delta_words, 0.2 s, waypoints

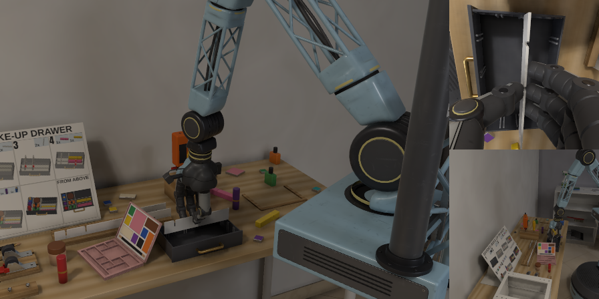R -60 692 1298, -6 99 11, -48 -13 87, 0, tips 0 -11 176, 30 10 178, 0 10 178, -30 10 178. Base. Camera 782, 1 36 93, 100 -3 0

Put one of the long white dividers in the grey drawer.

R down 1t500511495i500495498m500495497r500494498 B500500500
